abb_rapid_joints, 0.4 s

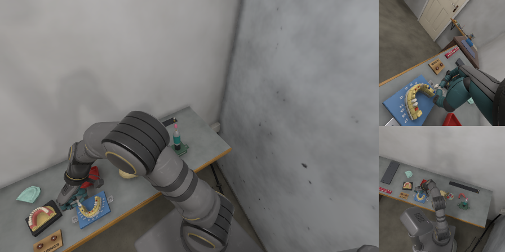R joints -27 27 -1 108 54 43 -106, 395 280 75, 0 -1 -100, -4 100 -1, 0, tips 15 29 91, 16 47 92, 6 37 56. Torso joints 536. Base. Head -39 48. Camera 1 110 688, 52 -43 -74, -63 -78 0
MoveAbsJ [-27.5,26.6,-1.2,107.6,53.8,43.1,-105.5], vmax, fine, tool0;
g_MoveTo 0.2;
Set_thumb [15.0,28.9,90.9];
Set_index [16.0,46.7,92.3];
Set_middle [5.7,36.6,55.9];
Set_torso [536.4];
Set_base [0.0,0.0,0.0];
Set_head [-39.1,47.6];

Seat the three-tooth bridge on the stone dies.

MoveAbsJ [-27.1,33.1,0.6,103.9,54.4,43.5,-110.5], vmax, fine, tool0;
g_MoveTo 0.3;
Set_thumb [15.4,32.7,89.4];
Set_index [16.5,43.1,90.5];
Set_middle [5.7,36.6,55.8];
Set_base [-0.1,0.0,0.0];
